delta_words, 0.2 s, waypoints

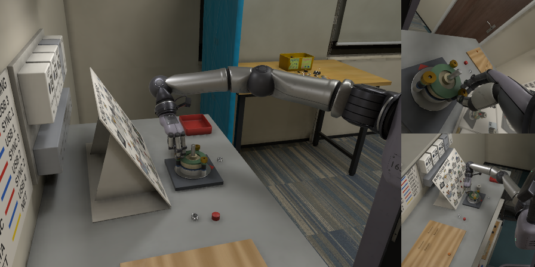R -49 472 843, 5 99 -12, 38 -13 -92, 13, tips 14 26 104, 21 52 106, 5 52 105, -8 36 47. Base. Camera 546, 2 43 90, 100 -4 0

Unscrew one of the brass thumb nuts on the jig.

R right 1 up 7 cw 25 open 7t500495500i500505500m500505500r500500500 B500500500
